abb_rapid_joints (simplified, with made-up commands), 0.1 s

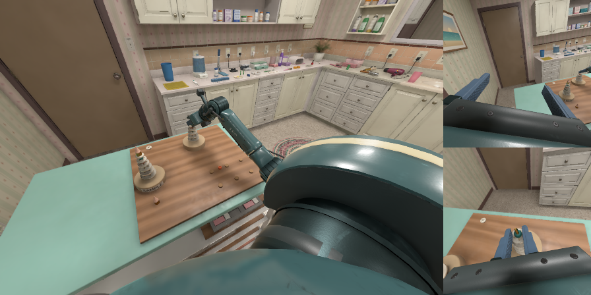R joints 31 34 -3 93 -142 69 -2, 630 -369 1011, 80 10 -60, 12 -99 0, 21. L joints -3 58 69 136 -84 72 -14, 338 367 1315, 93 -35 -7, -35 -86 -38, 110. Torso joints 424. Base. Head -43 40. Camera 91 -58 1362, 56 -52 -64, -68 -73 0
T_ROB_R: MoveAbsJ [31.3,33.9,-3.1,93.0,-141.8,68.5,-1.9], v10, fine, tool0;
T_ROB_R: g_MoveTo 21.2;
T_ROB_L: MoveAbsJ [-2.7,57.9,68.9,136.0,-84.2,72.3,-13.6], v10, fine, tool0;
T_ROB_L: g_MoveTo 110.0;
Set_torso [424.4];
Set_base [0.0,0.0,0.0];
Set_head [-43.1,40.0];

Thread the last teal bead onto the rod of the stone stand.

T_ROB_R: g_MoveTo 29.1;
Set_base [-0.1,-0.1,0.0];
